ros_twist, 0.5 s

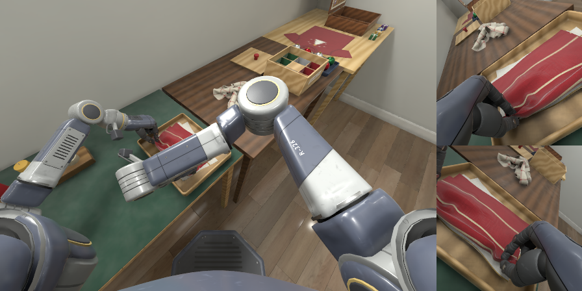R 360 127 35, 10 6 -99, 80 -59 4, 0, tips 17 40 123, 21 53 124, 7 45 63, -10 43 56, -22 42 51. L 499 255 33, -4 -11 -99, -67 74 -6, 0, tips 15 -37 125, 17 -51 126, 7 -45 62, -10 -43 56, -22 -42 50. Base. Head 0 55. Camera 105 2 556, 57 0 -82, 0 -100 0

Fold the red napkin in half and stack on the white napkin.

right_twist: {linear: {x: -0.005, y: 0.004, z: 0.001}, angular: {x: 0.00, y: -0.02, z: 0.00}}
right_gripper: {position: 0.024}
right_thumb: {thumb_x: -0.004, thumb_y: -0.068, thumb_z: 0.015}
right_index: {index_x: -0.009, index_y: 0.071, index_z: 0.014}
right_middle: {middle_x: 0.000, middle_y: -0.001, middle_z: 0.019}
right_ring: {ring_x: 0.001, ring_y: -0.004, ring_z: 0.014}
right_little: {little_x: -0.001, little_y: -0.003, little_z: 0.010}
left_twist: {linear: {x: -0.009, y: 0.008, z: 0.002}, angular: {x: 0.02, y: 0.00, z: 0.00}}
left_gripper: {position: 0.024}
left_thumb: {thumb_x: -0.005, thumb_y: 0.083, thumb_z: 0.016}
left_index: {index_x: -0.012, index_y: -0.089, index_z: 0.018}
left_middle: {middle_x: 0.000, middle_y: 0.003, middle_z: 0.023}
left_ring: {ring_x: 0.001, ring_y: 0.003, ring_z: 0.013}
left_little: {little_x: -0.001, little_y: 0.006, little_z: 0.013}
cmd_vel: {linear: {x: 0.000, y: 0.000}, angular: {z: 0.000}}
head: {pan: 0.00, tilt: 0.00}
